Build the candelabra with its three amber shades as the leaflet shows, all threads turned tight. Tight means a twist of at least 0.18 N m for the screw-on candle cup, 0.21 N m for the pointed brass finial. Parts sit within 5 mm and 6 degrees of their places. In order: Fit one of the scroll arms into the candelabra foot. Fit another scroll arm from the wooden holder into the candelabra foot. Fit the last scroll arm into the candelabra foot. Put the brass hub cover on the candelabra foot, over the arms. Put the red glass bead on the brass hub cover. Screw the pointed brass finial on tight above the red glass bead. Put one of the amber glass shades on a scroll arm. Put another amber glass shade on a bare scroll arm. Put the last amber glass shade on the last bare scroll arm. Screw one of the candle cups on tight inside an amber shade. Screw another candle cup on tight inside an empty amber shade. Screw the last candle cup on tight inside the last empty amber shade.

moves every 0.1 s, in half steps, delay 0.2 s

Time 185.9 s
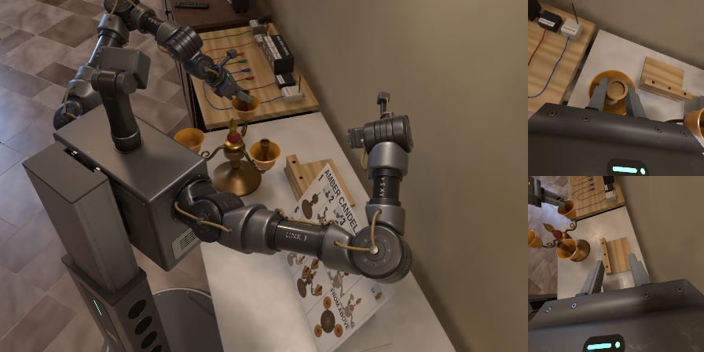C546 R560714490484567573598500521044e554694384 L486746575563573525538499408031e396678594

hold
L500504500
L500508500500500500517
hold
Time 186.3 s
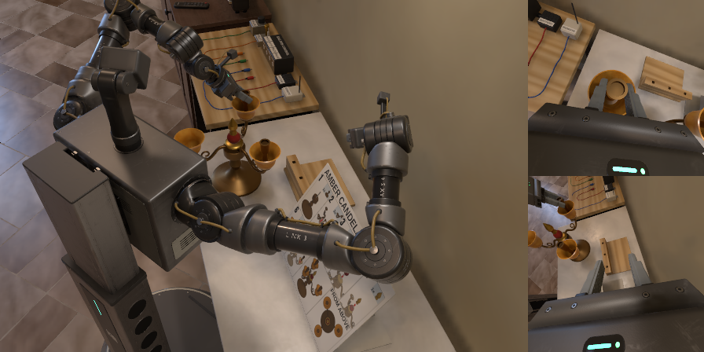C546 R560714490484567573598500521044e554694384 L486746574563573525538499408031e397678594

hold
hold
L500500500500496500500
L498500502498484504500
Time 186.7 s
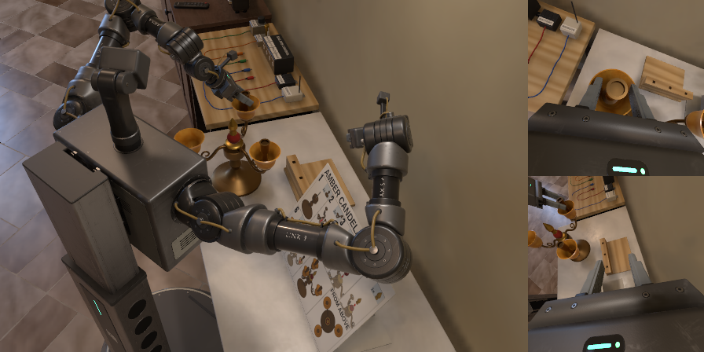C546 R560714490484567573598500521044e554694384 L486747574563573525538499408048e397679594

L498500502495468510500e552456461
L498500502490446515500e581434432
L498500500488428519500e594412399
L496500500484420519500e591422390
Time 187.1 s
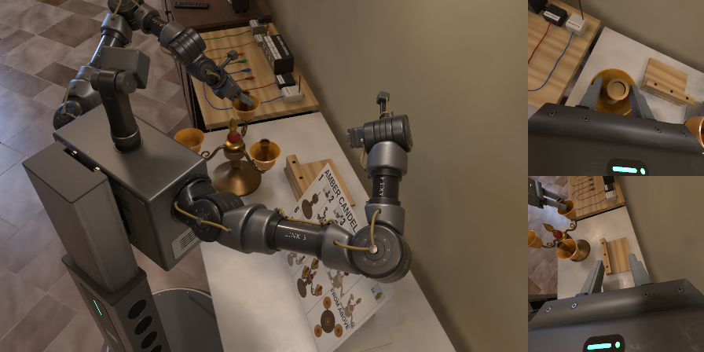C546 R559713490484567573598500521044e554694384 L486747575558576530548499412048e402675591

L494500501482418516500e579438395
L492500501481418512500e565458410
L492500503479418508500e555480429
L494500499477420506500e547498452
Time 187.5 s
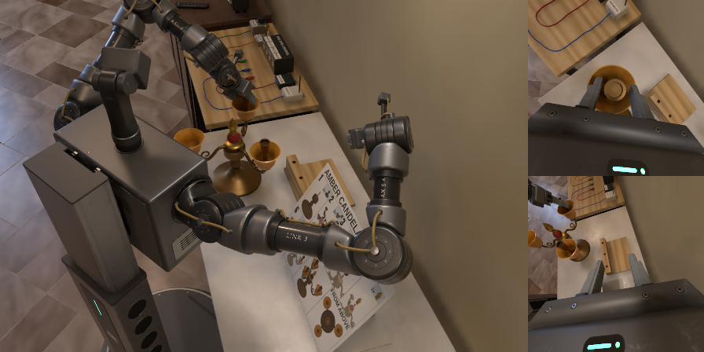C546 R560714489484567573598500521044e554694384 L485748575528585545585499448048e419661571

L494502497478420504500e540506466
L496502498478420500500
L496502498480420496500e524514484
L496500498481420492500
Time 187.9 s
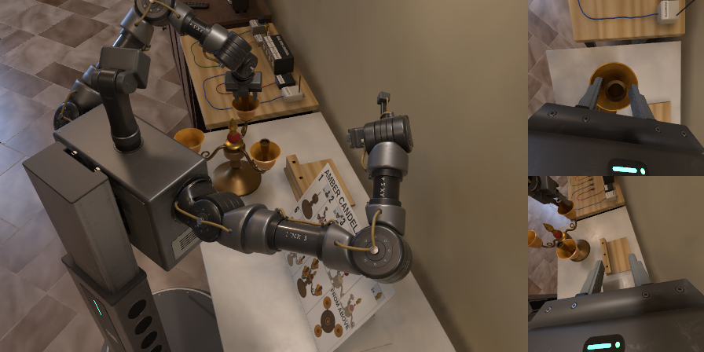C546 R560713490484567573598500521044e554694384 L484748575499592538600500503048e429659559

L496500498483420492500e508512503
L498500498483420488500e500510516
L500500498487420487500
L500500498489420485500e481510532
